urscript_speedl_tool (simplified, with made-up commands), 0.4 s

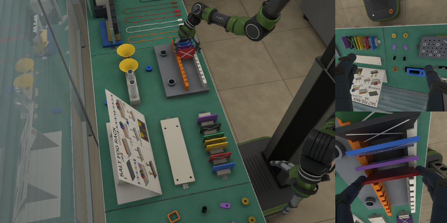R 102 1204 1221, 3 98 -20, 99 -1 10, 101, tips 0 -57 146, 12 54 147, -12 69 147. L 354 927 344, -18 96 22, 5 23 -97, 126, tips 0 75 145, 12 -74 147, -12 -74 147. Base. Camera 1299, 0 83 56, 100 0 0

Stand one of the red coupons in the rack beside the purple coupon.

right: speedl(in_tool([0.001, 0.001, 0.004, 0.00, 0.00, 0.00]), a=5)
right: rq_move(81)
right: set_thumb([0.000, -0.032, -0.001])
right: set_index([0.000, 0.040, 0.000])
right: set_middle([0.000, 0.000, 0.000])
left: speedl(in_tool([0.000, 0.000, 0.000, 0.00, 0.00, 0.00]), a=5)
left: rq_move(0)
left: set_thumb([0.000, 0.000, 0.000])
left: set_index([0.000, 0.000, 0.000])
left: set_middle([0.000, 0.000, 0.000])
set_base([0.000, 0.000, 0.000])
